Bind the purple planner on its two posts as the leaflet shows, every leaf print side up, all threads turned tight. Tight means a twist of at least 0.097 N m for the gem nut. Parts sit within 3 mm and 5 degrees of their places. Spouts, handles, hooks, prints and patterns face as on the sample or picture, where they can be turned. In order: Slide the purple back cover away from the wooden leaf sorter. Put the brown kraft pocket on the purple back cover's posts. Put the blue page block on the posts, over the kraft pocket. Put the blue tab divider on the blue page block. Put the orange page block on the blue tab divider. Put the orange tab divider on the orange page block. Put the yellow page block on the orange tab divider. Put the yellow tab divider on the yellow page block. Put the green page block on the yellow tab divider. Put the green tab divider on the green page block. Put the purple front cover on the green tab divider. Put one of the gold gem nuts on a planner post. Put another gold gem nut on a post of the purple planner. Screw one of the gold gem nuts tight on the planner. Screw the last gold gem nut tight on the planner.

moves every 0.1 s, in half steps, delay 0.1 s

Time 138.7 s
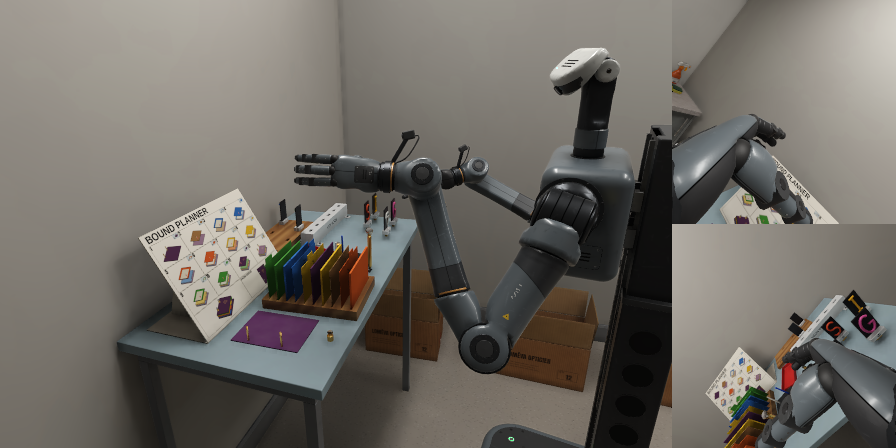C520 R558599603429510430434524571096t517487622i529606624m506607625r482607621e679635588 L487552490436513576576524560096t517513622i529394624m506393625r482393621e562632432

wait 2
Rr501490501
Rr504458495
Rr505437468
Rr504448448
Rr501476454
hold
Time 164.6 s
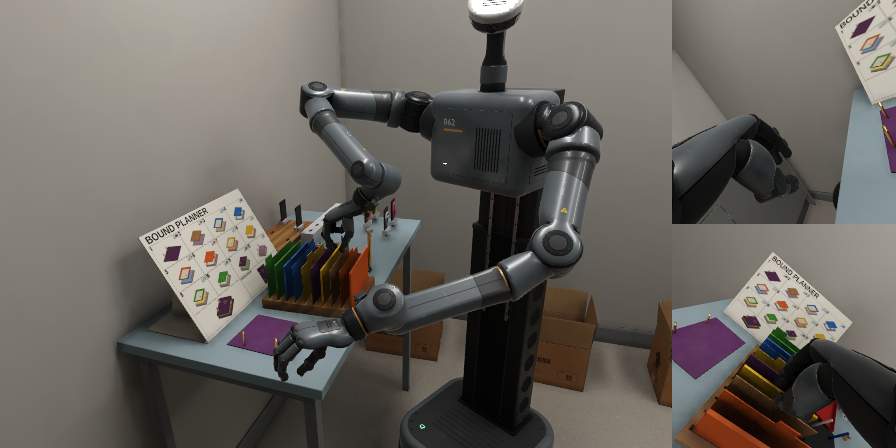C520 R492615521491600501405491530007t517535623i525559625m506559625r487540566e481526578 L468637431449586495583550525026t517474624i525432625m506432625r486432621e600593452

hold
R500500500
hold
hold
R487498491504500502500
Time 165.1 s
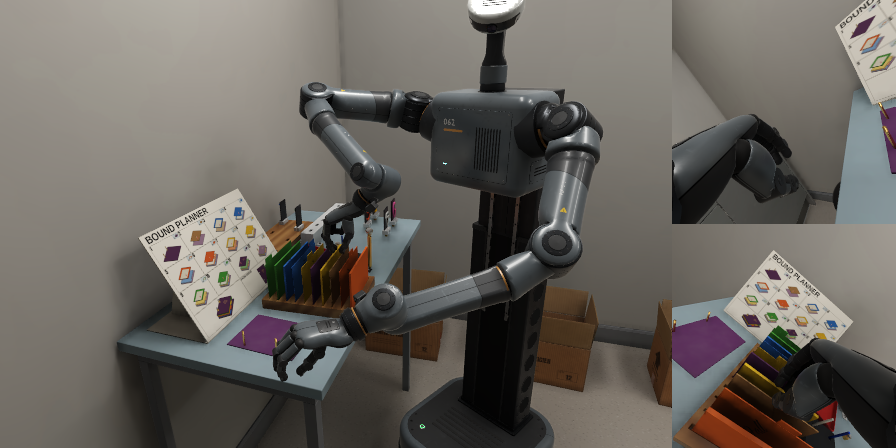C520 R492616521491600501405492530007t517535623i525559625m506559625r487540566e481527578 L468637431449586495583550525026t517474624i525432625m506432625r486432621e599592452

R470494479506500505500
R445494462509498507500
R427494447513496507500
R418500440515496508500
R412508437515496510500
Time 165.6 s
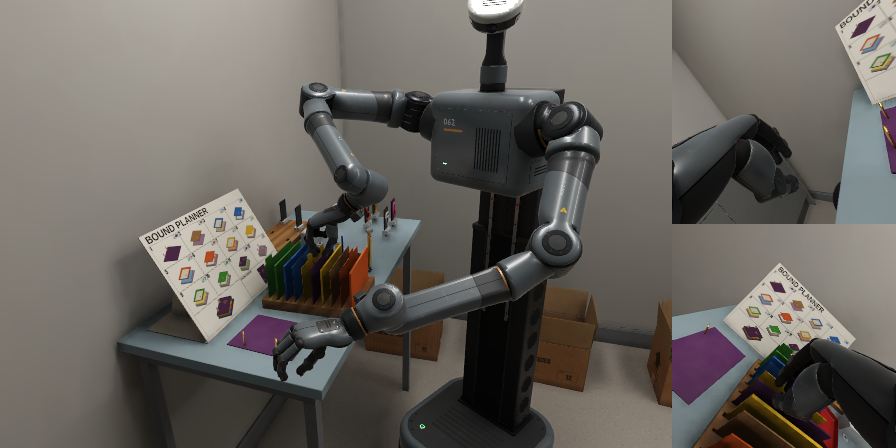C520 R478614512487599510405484528007t517535623i525559625m506559625r487540566e482527573 L468637431449586495583550525026t517474624i525432625m506432625r486432621e599592452

R412514437515494512500
R414516439513494511500
R421522446513496509500
R432532457515496510500
R458554478513494511500
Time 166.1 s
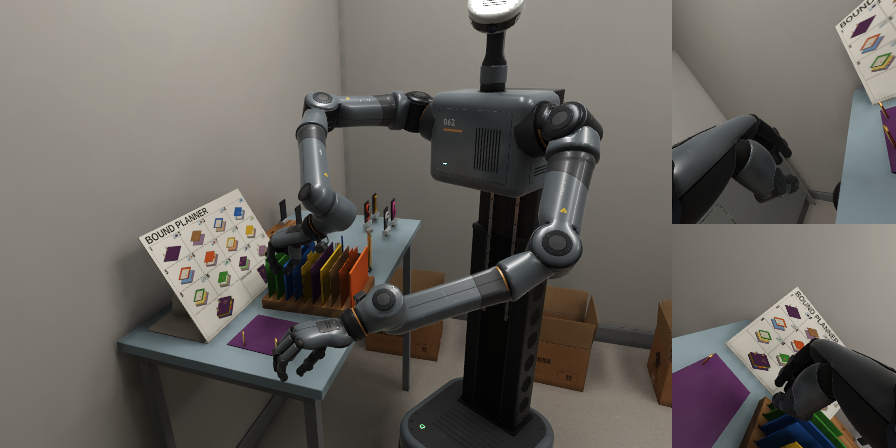C520 R455619497478595523406473522007t517535623i525559625m506559625r487540566e484532557 L468637431449586495583550525026t517474624i525432625m506432625r486432621e599592452

R484574500513494511500
R502586518511496509500
R512588525509496507500
R514582525508496505500
R512570523506498505500
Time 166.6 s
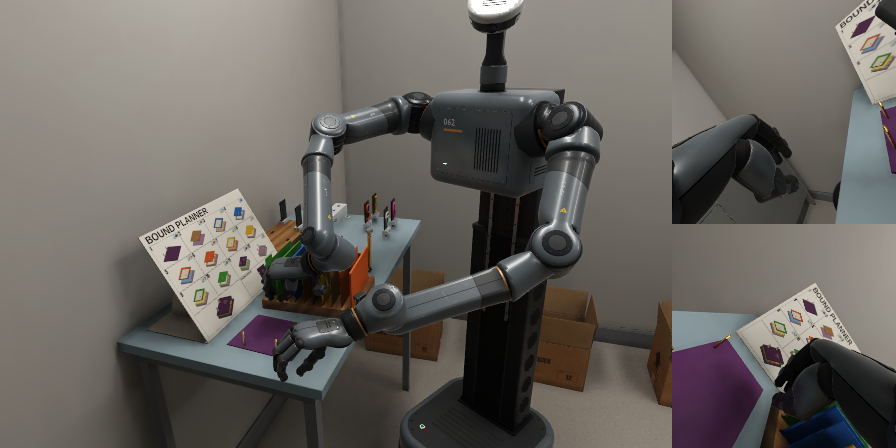C520 R453639500470589533408464514007t517535623i525559625m506559625r487540566e489546548 L468637431449586495583550525026t517474624i525432625m506432625r486432621e599592452

R508554517
R507542513
R505530509
R502520504
R500512502
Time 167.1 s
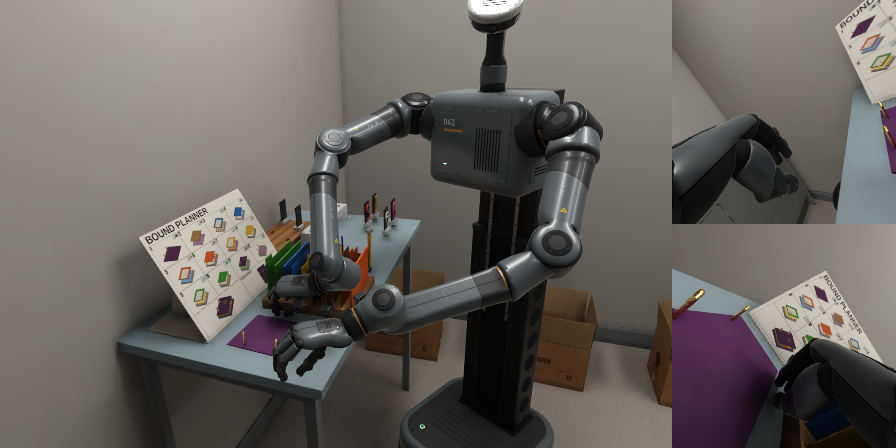C520 R454651503468588535408462513007t517535623i525559625m506559625r487540566e492555546 L468637431449586495583550525026t517474624i525432625m506432625r486432621e599592452

R502506500
R500506500
hold
Rt501497501
hold
Rt501496502
R498504500t502496502
R496502496t502495502
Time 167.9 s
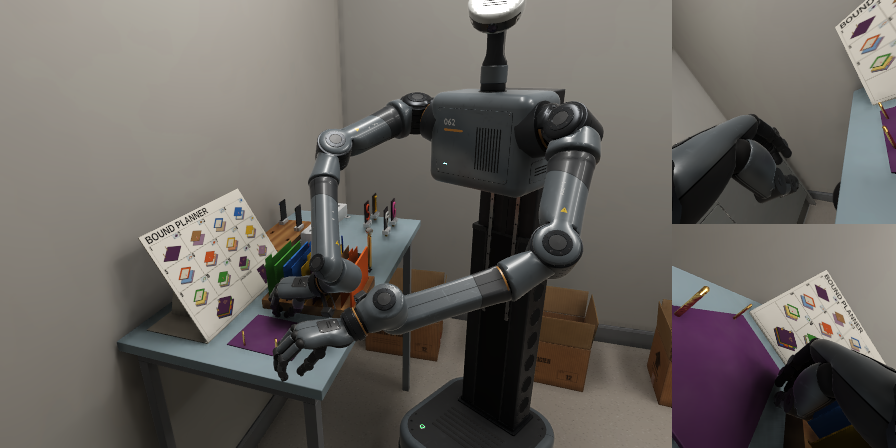C520 R454652503468588534409462513005t516537623i525559625m506559625r487540566e492556545 L468637431449586495583550525026t517474624i525432625m506432625r486432621e599592452

R495502489
R494502479t502495501
R491504473t503495501
R491504467 L500502498
R491504465
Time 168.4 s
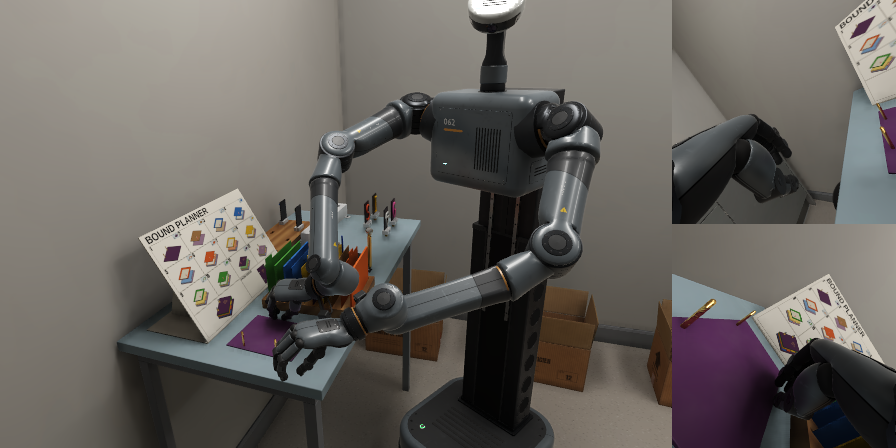C520 R453652499468588535409462514007t516535624i525559625m506559625r487540566e494557543 L468637431449586495583550525026t517474624i525432625m506432625r486432621e599592452

R491504467 L500502498
R489504467
R489506467t504497501
R491506467
R491504469
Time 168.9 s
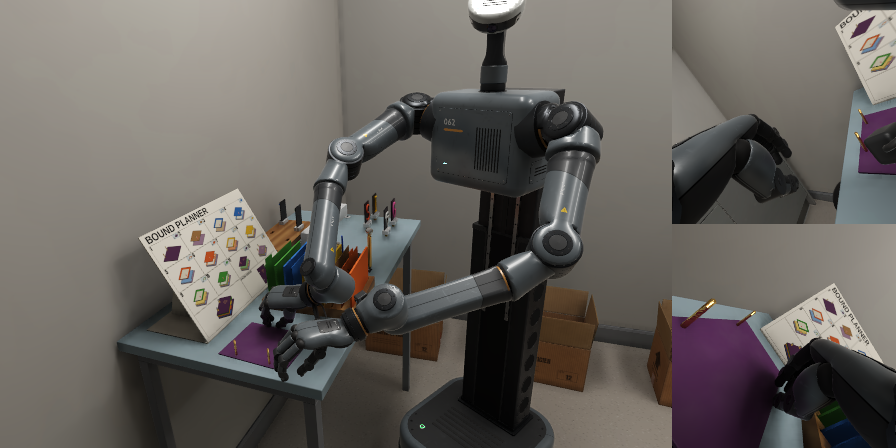C520 R450652491469588535409462514008t516535624i525559625m506559625r487540566e499561538 L468637431449586495583550525026t517474624i525432625m506432625r486432621e599593452

R490502475
R494498481
R497480490t503497500 L498500500
R500458500
R507436511496500500500t500500499 L500498502
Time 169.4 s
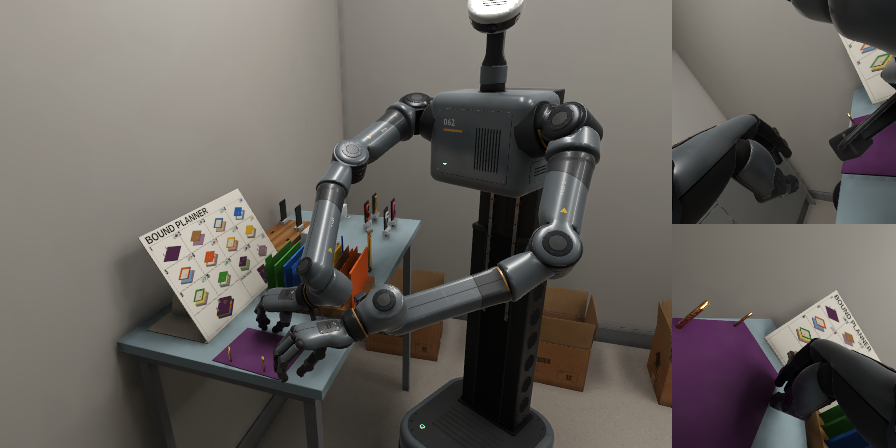C520 R448649486468588535408462513010t520532624i525559625m506559625r487540566e503562534 L468637431449586495583550525026t517474624i525432625m506432625r486432621e599593452

R518422518494502497500t498502500
R533414529493504493500t497503500
R546412539491504491500
R552414545489504491500e457426566
R554414548487504491500 Le499496494
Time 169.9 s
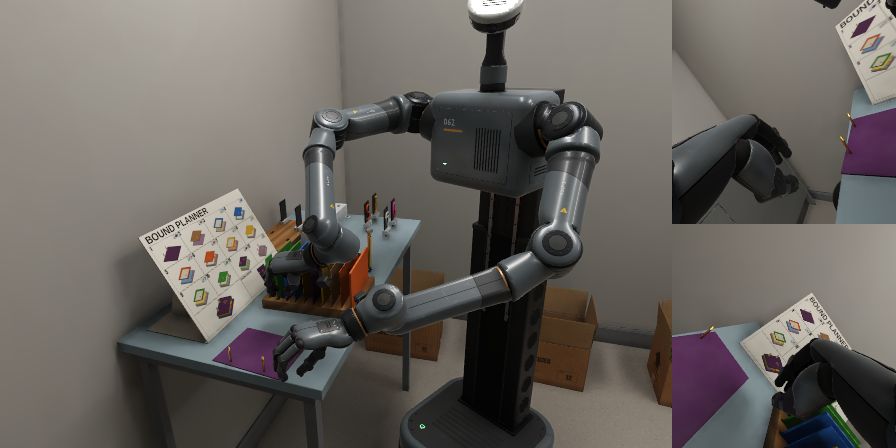C520 R455630491472591529407466517008t517534624i525559625m506559625r487540566e490542545 L468637431449586495583550525026t517474624i525432625m506432625r486432621e599592452

R555422550487504491500
R559432552487506491500
R568458559485506488500
R576486566483506488500
R579504570483506488500
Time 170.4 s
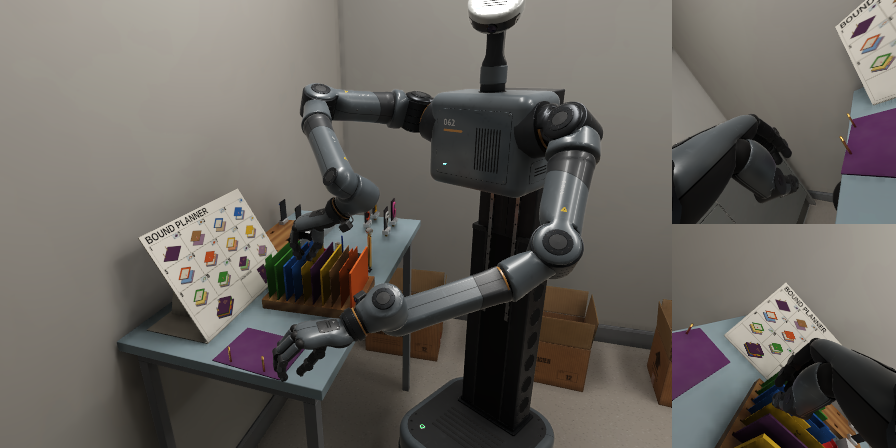C520 R474611506481597515406478524007t517535624i525559625m506559625r487540566e483527564 L468637431449586495583550525026t517474624i525432625m506432625r486432621e599592451

R580512568483506486500 L500500500
R568514559485506488500
R552512545489504491500
R530510525495502493500
R511510507
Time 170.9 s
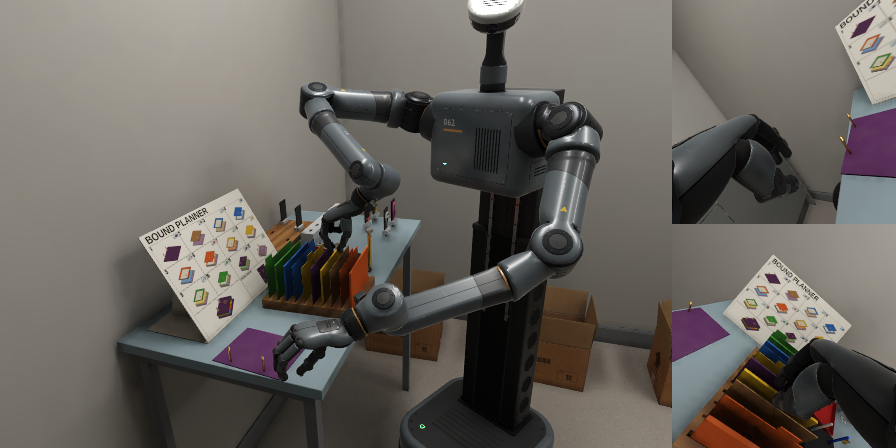C520 R491614521491600502405490530007t517535624i525559625m506559625r487540566e481527578 L468637431449586495583550525026t517474624i525432625m506432625r486432621e599592451

R502508500
R500504500500500500500
R500502500
hold
R500500502 L500500502
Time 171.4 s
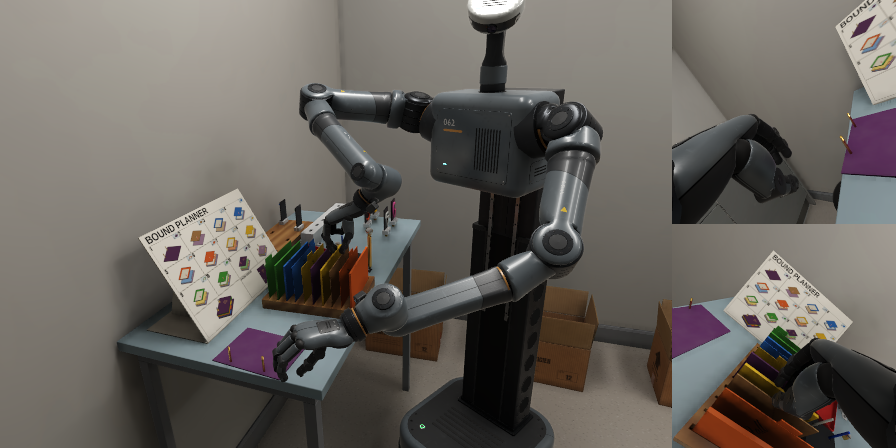C520 R492616521491600501405491531007t517535624i525559625m506559625r487540566e481528578 L468637431449586495583550525026t517474624i525432625m506432625r486432621e599592451

hold
hold
R498506500
R498512502
R500520502
R500526502
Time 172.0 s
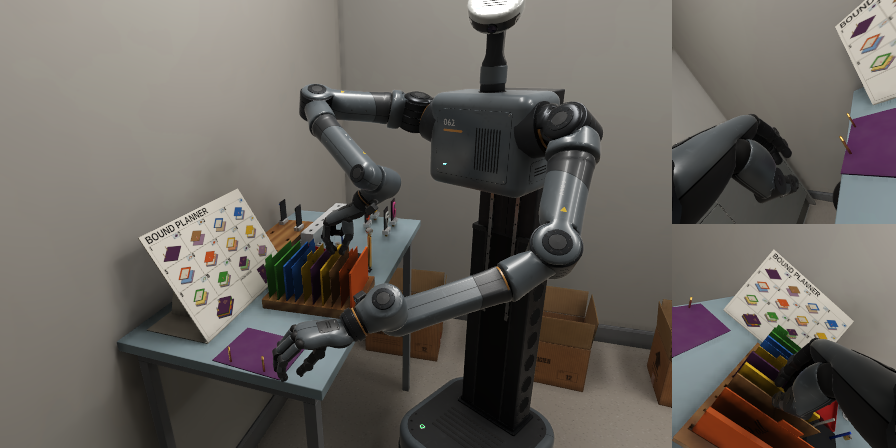C520 R492617521491600502405491531007t517535624i525559625m506559625r487540566e481528578 L468637431449586495583550525026t517474624i525432625m506432625r486432621e599592451

R500528502
R500526500t500504500i500497500m500497500
R502522500t500506500i499495500m500495500
R502516500t500506500i499494500m500495500
R502510500t500505500i500495500m500495500
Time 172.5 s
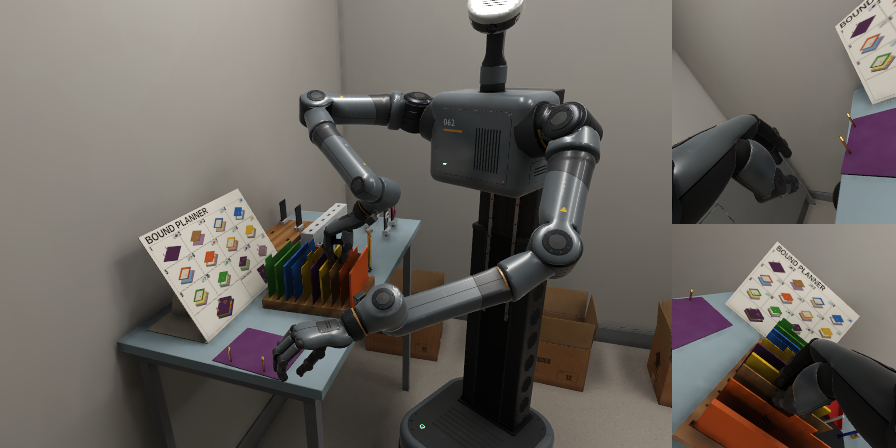C520 R491624522491600502405491531002t517538624i524557625m506556624r487540566e481532576 L468637431449586495583550525026t517474624i525432625m506432625r486432621e599592451

Rt502516494i499493497m500495497r500500499
Rt504531484i499486492m500488492r500500497
Rt507541474i498480489m500483488
Rt507539476m500482489r500500497
R500510500i498479490r500500497
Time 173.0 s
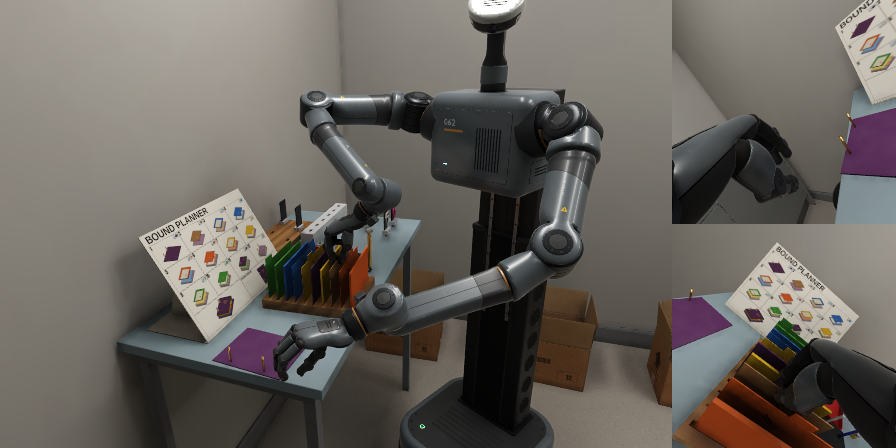C520 R492624522490600502405490531000t516542623i524554624m506554623r487541564e481532575 L468637431449586495583550525026t517474624i525432625m506432625r486432621e599592451

Rm500481489
R498500502r500500497
R498488502
R500474500i498478489r500501497
R500464500
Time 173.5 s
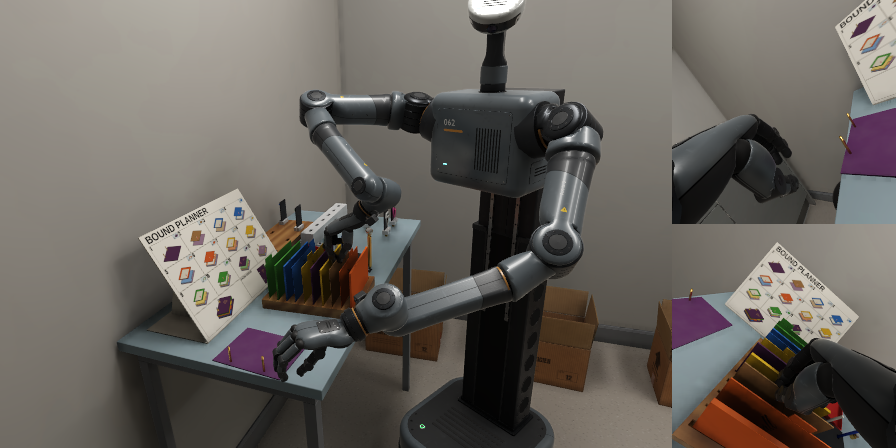C520 R492623522491600502405490531000t516542623i524554625m506554624r487541560e481532576 L468637431449586495583550525026t517474624i525432625m506432625r486432621e599592451

R498468502500502500500
R496476502r500501498
R490490503
R488502503t505530484i499483492m500485492r500501499
R492510503t502511496i500494498m500495498r500500501
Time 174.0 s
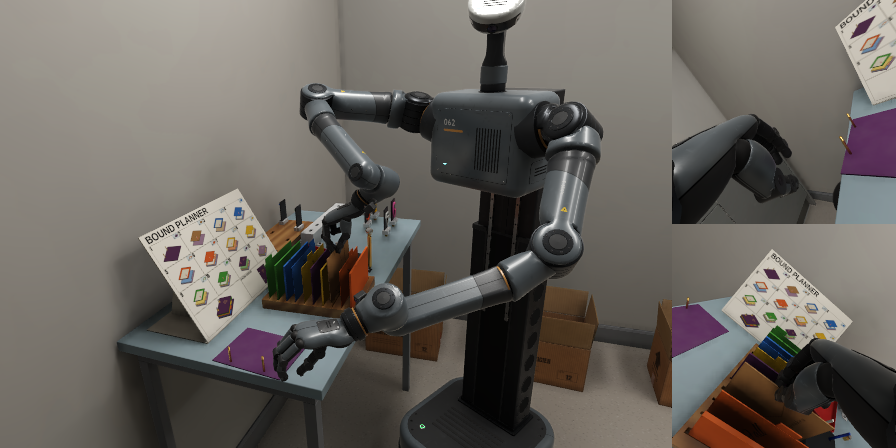C520 R490616522491600502405491531000t516542623i524554625m506554624r487542557e481528579 L468637431449586495583550525026t517474624i525432625m506432625r486432621e599592451

R498510502t500499500i500501500m500501500r500499501
R500508500t500499500r500499501
R500506500t500499500i500502500m500502500
Rt500499500i500502500m500502500
hold
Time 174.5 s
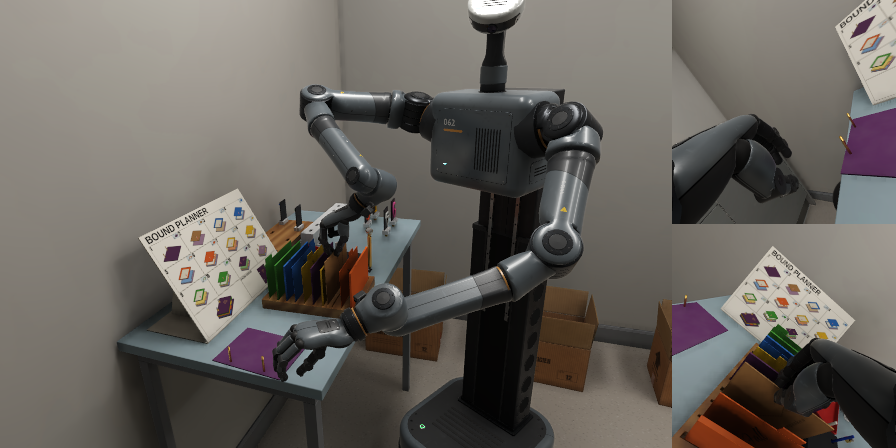C520 R489618522491600502405491531000t516539623i524556625m506556624r487542558e481529580 L468637431449586495583550525026t517474624i525432625m506432625r486432621e599592451

R500506500t500499499
R502510500t501502500i500496500m500498501r500499509
Rt501504501i499494500m500496501
R500504500t500503500m500495500
Rt501506498i500495498m500497498
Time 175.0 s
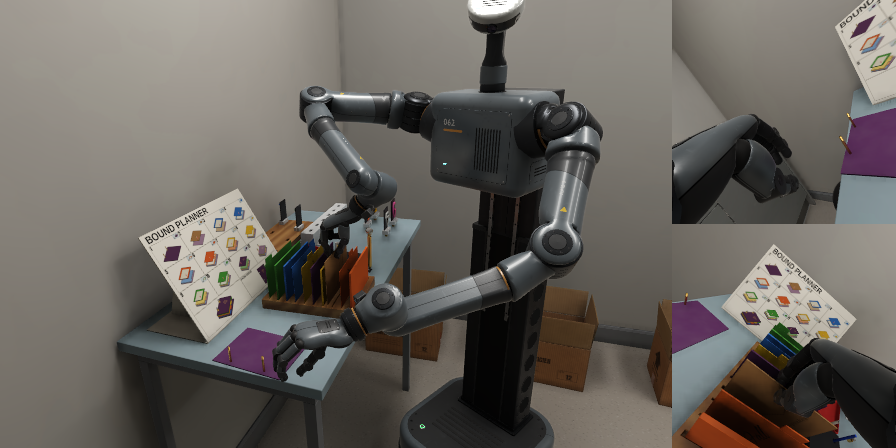C520 R489620522491600502405491531000t517539624i524555625m506556625r487540564e481530579 L468637431449586495583550525026t517474624i525432625m506432625r486432621e599592451

Rt503522489i499488494m500491494r500500498
Rt506536479i498481490m500485490r500500497
Rt507539476i498479489m500482489
R500498500t507537477i498478489r500500497
R502492500t507537478r500500497
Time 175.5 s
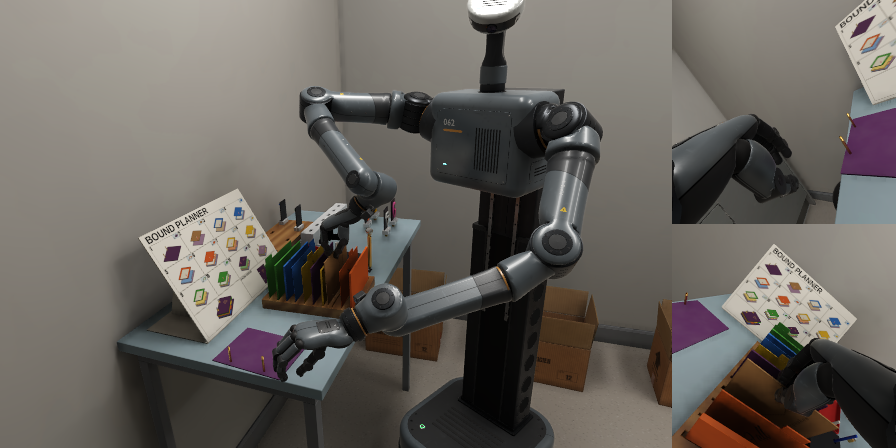C520 R489620522491600502405491531000t516542622i524554625m506554624r487540564e481530579 L468637431449586495583550525026t517474624i525432625m506432625r486432621e599592451

R500484500
R500474500r500500497
R500462498
R497450490
R492442479r500501498
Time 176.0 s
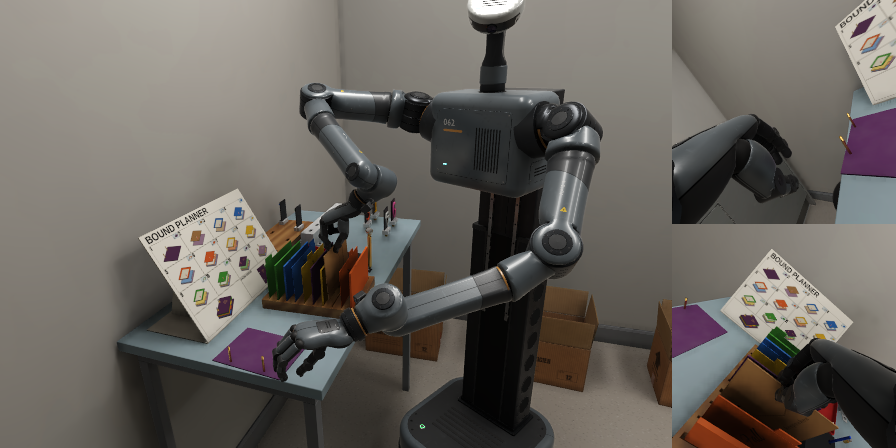C520 R489615522491600502405491531000t516542622i524554625m506554624r487541559e481527581 L468637431449586495583550525026t517474624i525432625m506432625r486432621e599592451

R486440456
R480442436
R476444419r500501499
R472444413 L502500498
R472448417498500500500 L502500498
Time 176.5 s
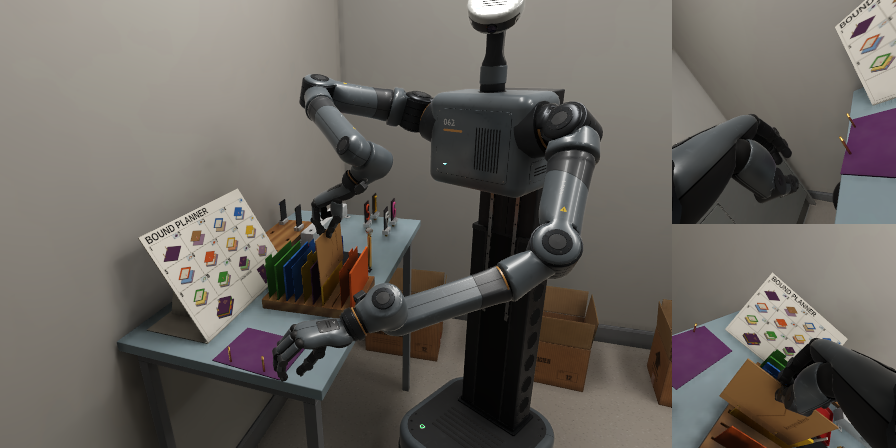C520 R485599509491600502405491531000t516542622i524554625m506554624r487542557e483521576 L468637431449586495583550525026t517474624i525432625m506432625r486432621e599592451

R471454425494504499500
R469470447488510495500 L498500502
R467486465483516492500
R468502481477522492500
R469512491475524489500 L500498502
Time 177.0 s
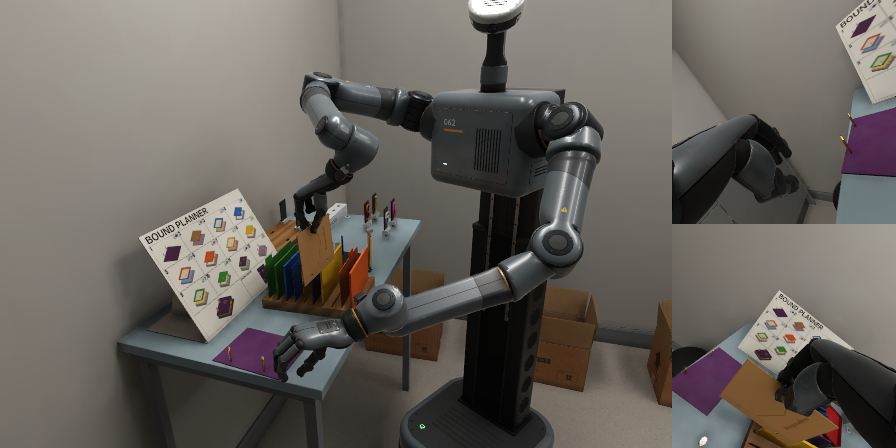C520 R477589491495600495408497538000t516542622i524554625m506554624r487542557e484520567 L468637431449586495583550525026t517474624i525432625m506432625r486432621e599592451

R470518495473524489500
R470520495473526489500
R472522495473526487500
R473524493473526487500e494516521
R473526493473524489500
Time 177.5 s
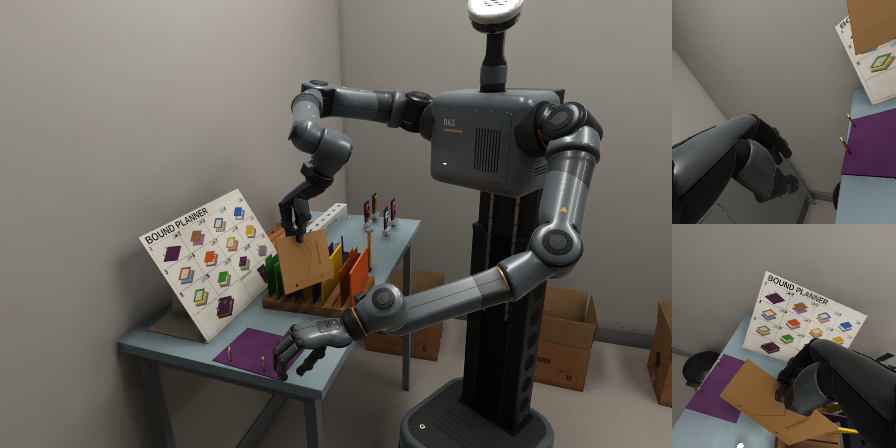C520 R469593488501596471420518557000t516542622i524554625m506554624r487542557e482525573 L468637431449586495583550525026t517474624i525432625m506432625r486432621e599592451

R475528493473524489500 L502500500
R476528496473526489500
R477528494475526489500
R477532494475524487500
R478534496473524487500i498477488m500483490r500501499
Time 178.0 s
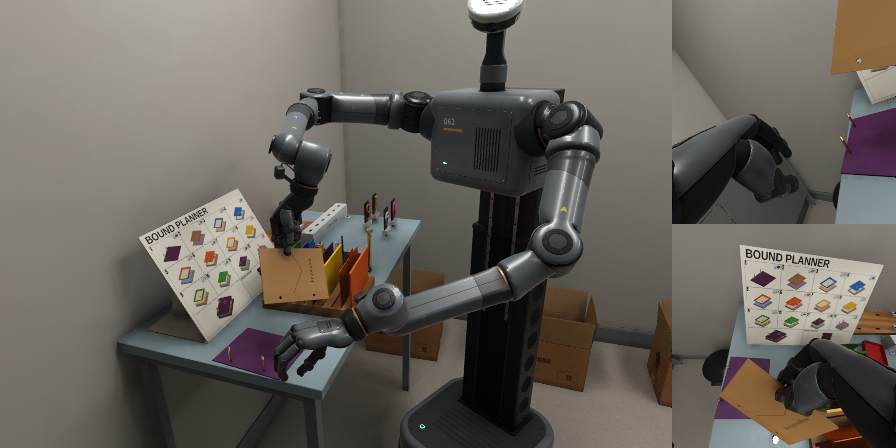C520 R462601486501586448438541567000t516542622i524554625m506554624r487542557e481531578 L468637431449586495583550525026t517474624i525432625m506432625r486432621e599592452

R478532496473526489500
R478534496473526489500
R480536496473526487500
R482536496473526487500 L498500500
R484538496475524489500
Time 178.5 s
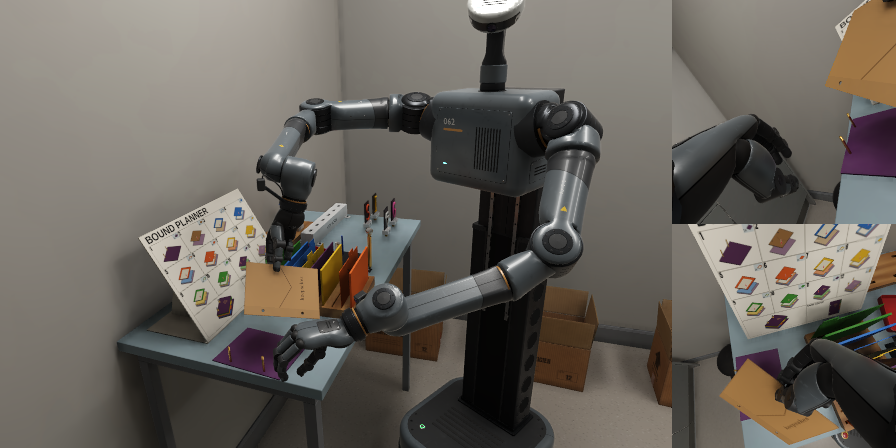C520 R455610484495570429460564566000t516542622i524554625m506554624r486543556e480539584 L468637431449586495583550525026t517474624i525432625m506432625r486432621e599592451

R484540496475524489500
R484540496473526489500
R486542497473526489500
R488542497473524487500
R490544497473526487500
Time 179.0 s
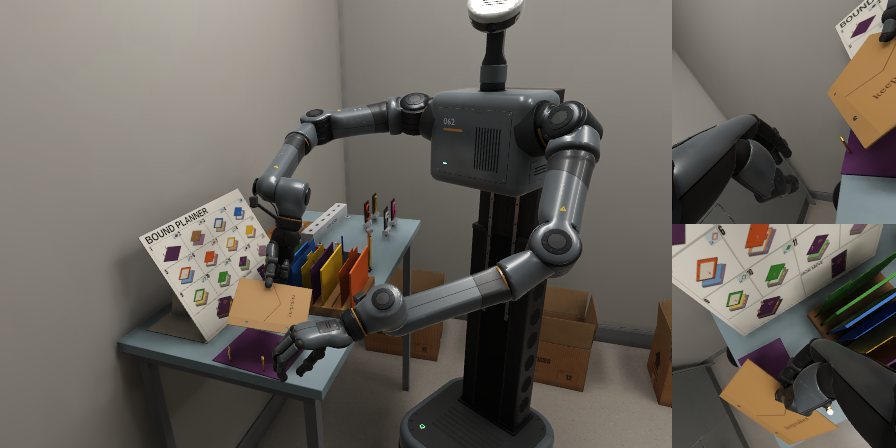C520 R450620482483552417483582555000t516542622i524554625m506554624r486543556e481547587 L468637431449586495583550525026t517474624i525432625m506432625r486432621e599592452

R492544497473526489500
R492544497475524489500
R494544497475524489500
R496542498477524490500
R498536498481518492500e504522498
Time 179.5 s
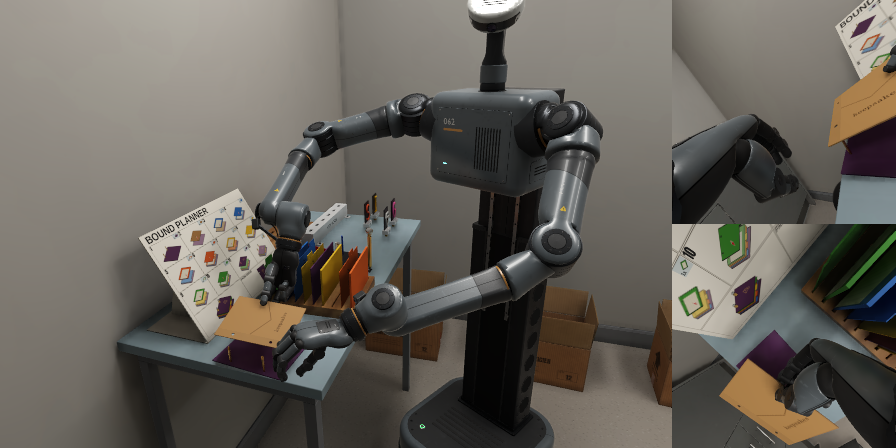C520 R447631481467534412503594535000t516542622i524554625m506554624r486543556e483557589 L468637431449586495583550525026t517474624i525432625m506432625r486432621e599592452

R498526500486512495500
R500516500
R500510500498502498500
R502508500
R502506500
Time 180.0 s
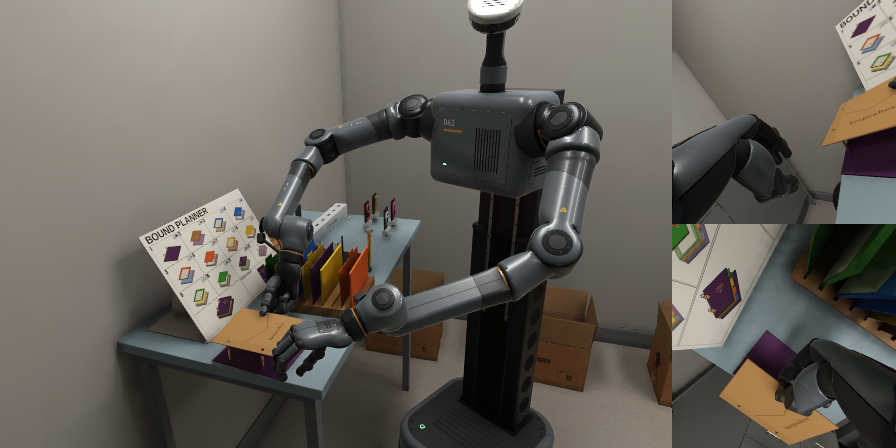C520 R446638480460526412511597524000t516542622i524554625m506554624r486543556e484561589 L468637431449586495583550525026t517474624i525432625m506432625r486432621e599592451

R500504500
R500502500t508537477m500484491
hold
hold
R500504504500500502500
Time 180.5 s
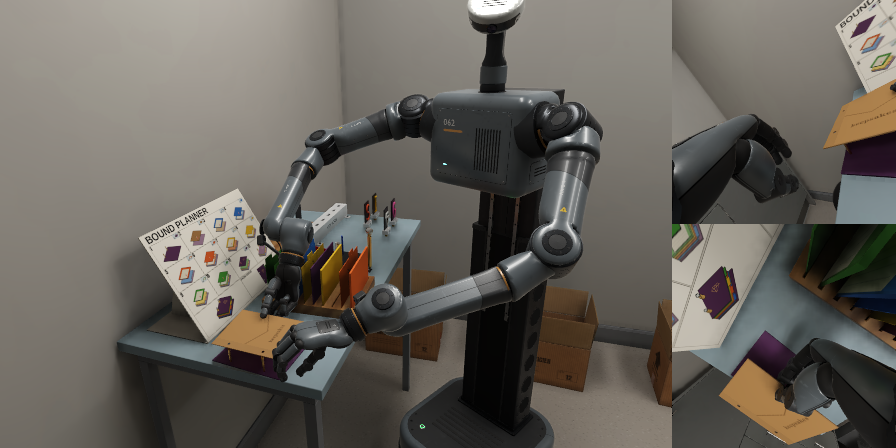C520 R447639480460526412511597524000t516542622i524554625m506554624r486543556e484562589 L468637431449586495583550525026t517474624i525432625m506432625r486432621e599592451

R497506506502502504500
R495510506
R498510502502500502500
R500512502502500502500
R500510502
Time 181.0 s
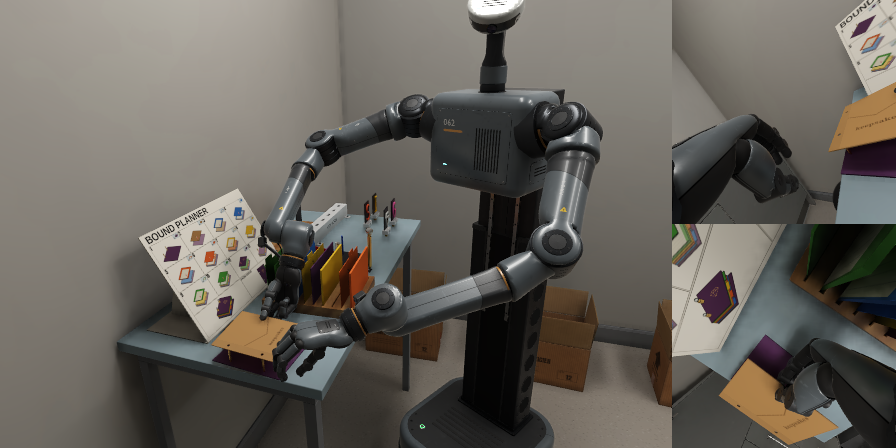C520 R446641481459526413509596525000t516542622i524554625m506554624r486543556e484562588 L468637431449586495583550525026t517474624i525432625m506432625r486432621e599592451

R498512500506500499500
R498512496513500495500
R499510494519500492500
R499510494523500488500
R499506494517500492500
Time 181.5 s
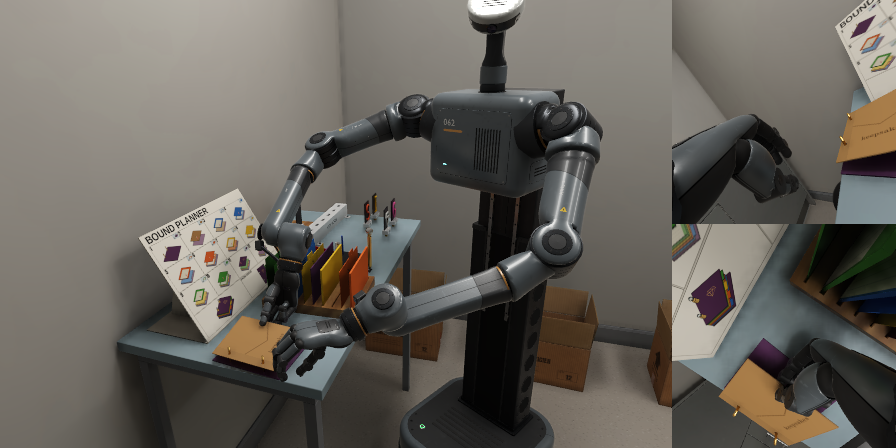C520 R445645481460537416513593535000t516542622i524554625m506554624r486543556e484563584 L468637431449586495583550525026t517474624i525432625m506432625r486432621e599592451

R498504496511500495500
hold
R500500500
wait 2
Rt504520491i499488495m500491496
Rt499500500i500499500m500499500
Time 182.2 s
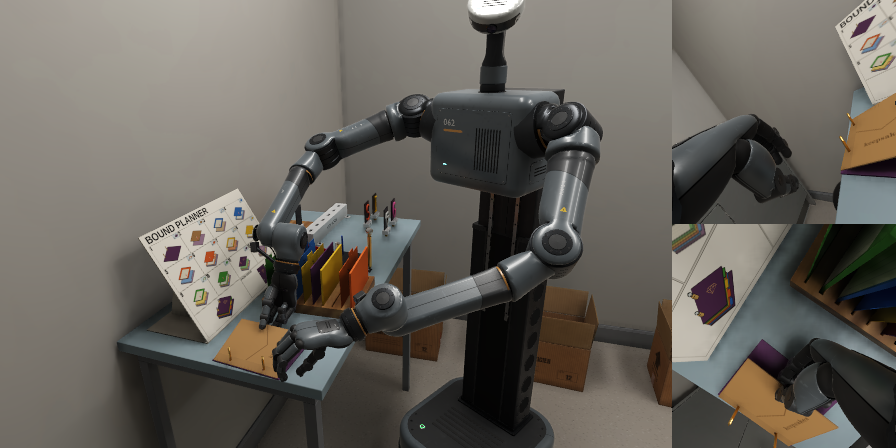C520 R445646480461544419516590541000t516542622i524554625m506554624r486543556e484563580 L468637431449586495583550525026t517474624i525432625m506432625r486432621e599592451

Rt500499500i500501500m500501500
Rt500499500i500502500m500502500
Rt500499499i500502499m500502499
Rt500498499i500502499m500503499
Rt500493500i501506500m500506500r500498504
Rm500505501r500499505
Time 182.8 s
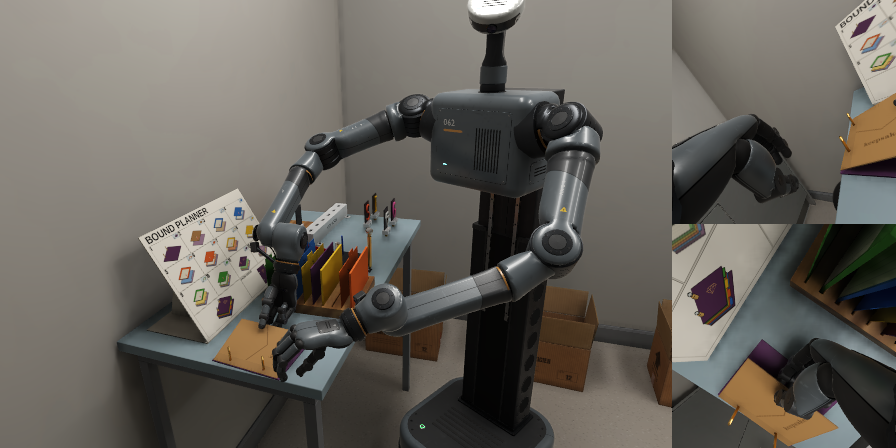C520 R445646480461544419516590541002t516539622i524557624m506557624r486543556e484563580 L468637431449586495583550525026t517474624i525432625m506432625r486432621e599592451

Ri500503500m500503501r500499505
Rt501498501r500499506
hold
Rr500499504
R500498502502500498500
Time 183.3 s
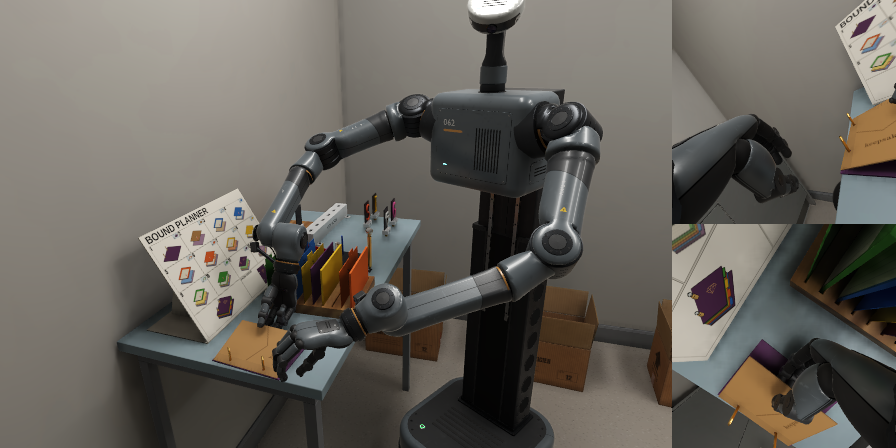C520 R445646480461544419516590541013t517532623i525562624m506562625r487541564e484563580 L468637431449586495583550525026t517474624i525432625m506432625r486432621e599592451

R502498502506500497500
R502498502515500493500r500500501
R502500504525500490500
R503500508531500487500
R505498513534500485500
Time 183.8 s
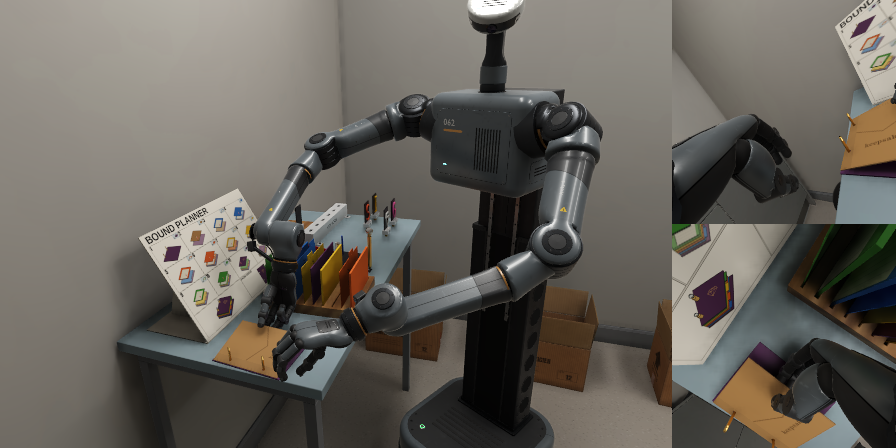C520 R446646481464555424520584551013t517532624i525562624m506562625r487540567e484562577 L468637431449586495583550525026t517474624i525432625m506432625r486432621e599592451

R509490515534500485500 L502500500
R510478519532502483500
R508460519528508483500
R507440515522516484500
R505428511516524483500
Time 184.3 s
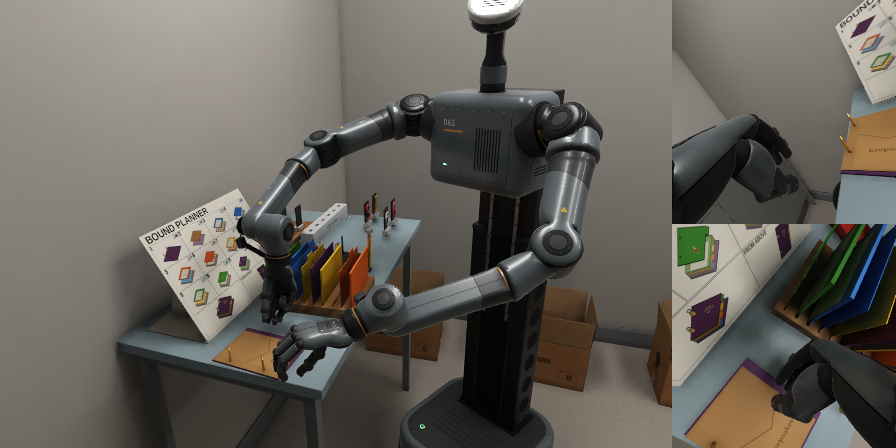C520 R448642486473579445533562572013t517532624i525562624m506562625r487540567e484558567 L468637431449586495583550525026t517474624i525432625m506432625r486432621e599592451

R503424510512530483500
R503428512508534483500t500502500m500499500
R504436519506534482500t500507498i500498499m500497499r500500499
R508444525506532482500t500502500i500499500m500499500r500499500
R509448531508532483500t500506499i500497500m500497499r500500499
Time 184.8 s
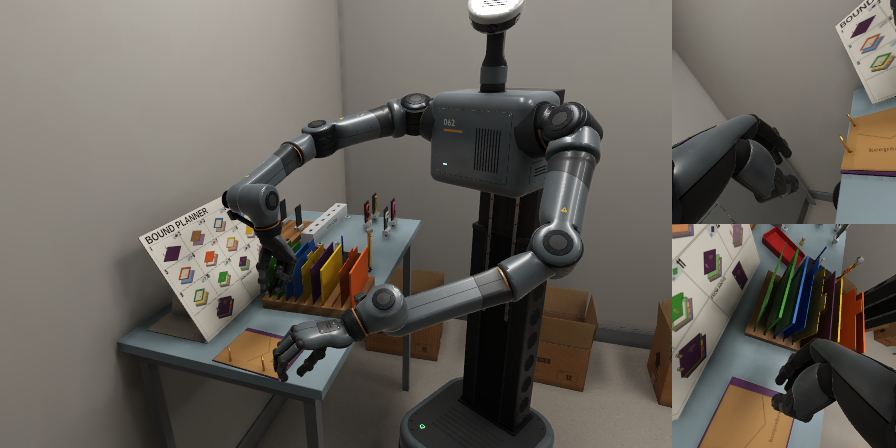C520 R449624490474588460561547564010t517534623i525561624m506561624r487540567e483551567 L468637431449586495583550525026t517474624i525432625m506432625r486432621e599592451

R510456539508534483500t501508497i500496499m500496498r500500497
R512462543508534483500t500497500i500500501m500501500r500500501
R515468550508532483500m500502501r500500501
R515474554508532483500i500502501r500500502
R514482558506532482500
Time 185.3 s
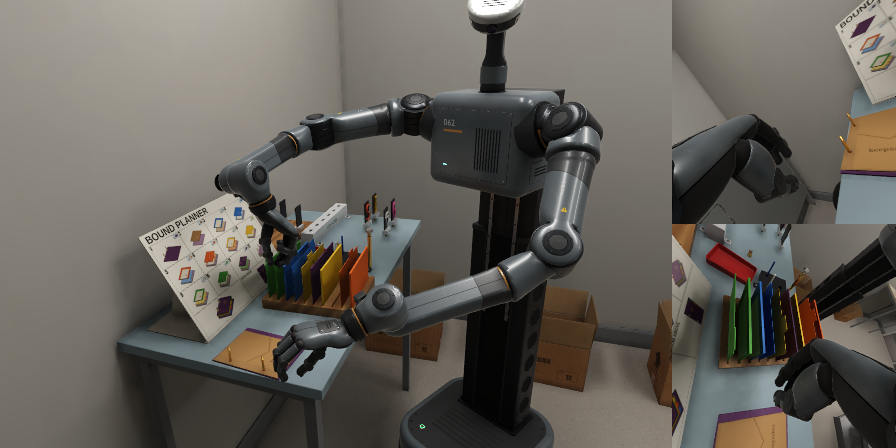C520 R453612502478594474584532544007t517536622i525560625m506559624r487540566e481547575 L468637431449586495583550525026t517474624i525432625m506432625r486432621e599592451

R516486560506534480500t500499501
R516490560508534481500
R516494562508532483500
R516500560508532483500
R516504558506532482500
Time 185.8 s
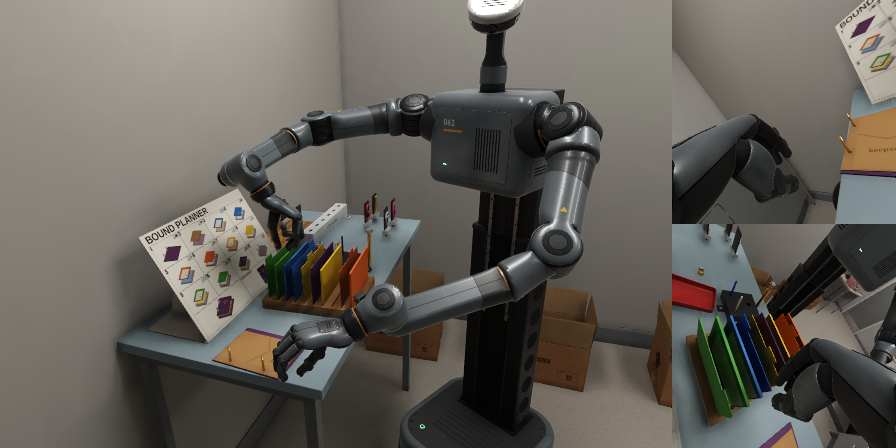C520 R458609518488598485597515517010t517533624i525560625m506560624r487540567e481547591 L468637431449586495583550525026t517474624i525432625m506432625r486432621e599592451

R513508552506532482500
R511512547508534483500
R510514539508532483500
R507518531506532482500
R504518520506528484500
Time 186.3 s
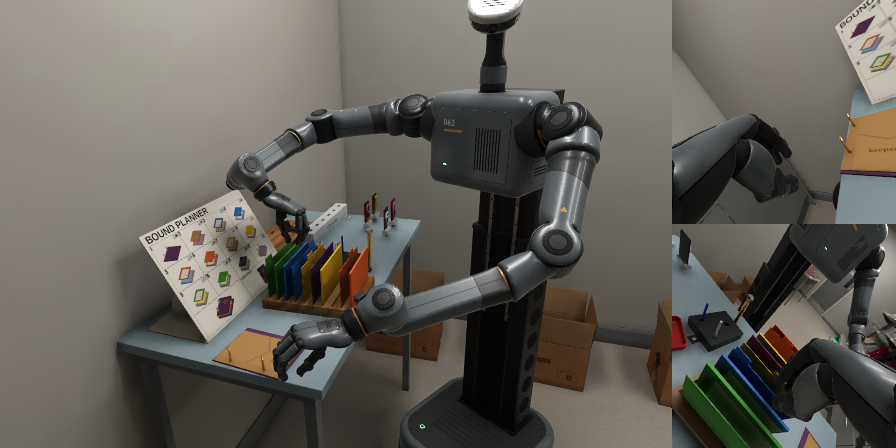C520 R462611532500600493599499486010t517533624i525560625m506560624r487540567e484548603 L468637431449586495583550525026t517474624i525432625m506432625r486432621e599592451

R503518514505522488500
R501514506503514492500
R500512502
R500508500
hold
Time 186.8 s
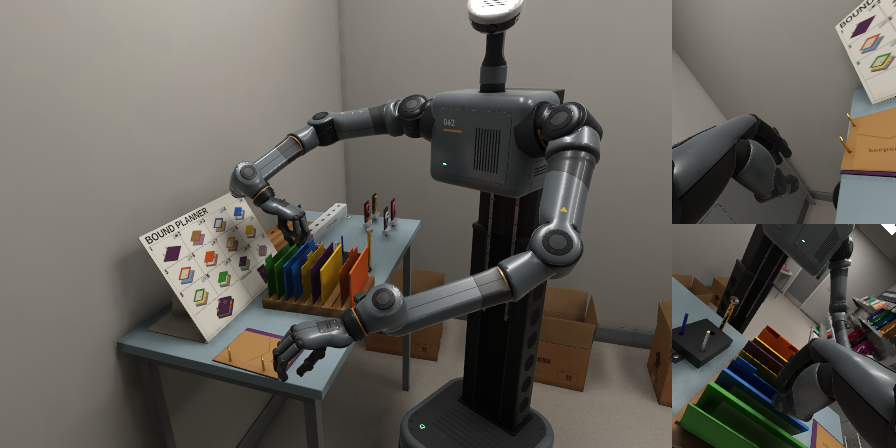C520 R462615536509599496595490469010t517533624i525560625m506560624r487540567e485551606 L468637431449586495583550525026t517474624i525432625m506432625r486432621e599592451

R500502500
hold
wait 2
R500506502
R500512504502500500500
R498520504
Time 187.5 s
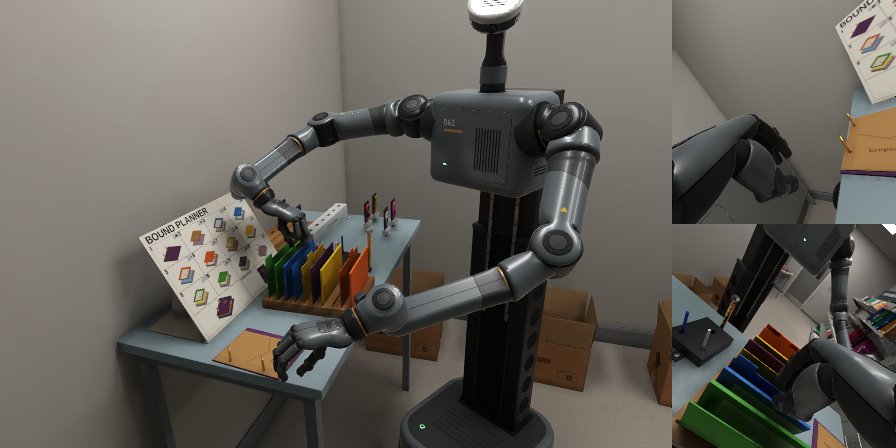C520 R462617536509600496595490469010t517533624i525560625m506560624r487540567e485551606 L468637431449586495583550525026t517474624i525432625m506432625r486432621e599592451

R498526504502500498500
R500528502
R500526502t500503500i500497500m500498500
R500522500t500505500i499494500m500495500
R500518500t500505500
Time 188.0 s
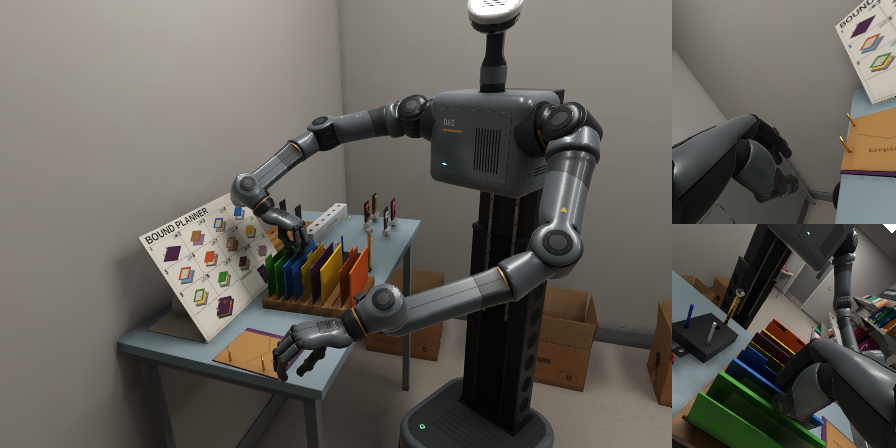C520 R462623537510599497595490469009t517534624i525560625m506560624r487540567e485554604 L468637431449586495583550525026t517474624i525432625m506432625r486432621e599592451

R502510500t500505500i499494500m500495500
R502506500t501507498i500495498m500498499
Rt503523490i499488494m500491495r500500498
Rt505537479i499481490m500485490r500500497
Rt506540476i498479489m500482489
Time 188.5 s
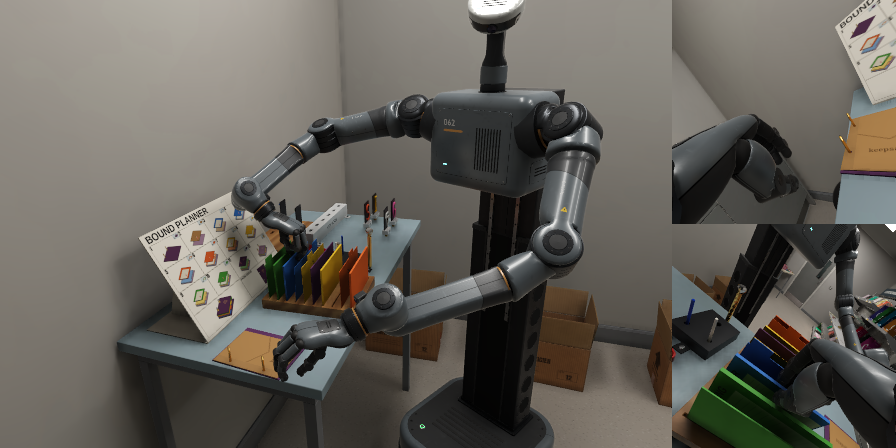C520 R462625537510599497595490469000t517538624i524554625m506555624r487540566e485555604 L468637431449586495583550525026t517474624i525432625m506432625r486432621e599592451

Ri498478489r500500497
R502498500r500500497
R502494498r500500497
R500486498t507538478r500500497
R500472498
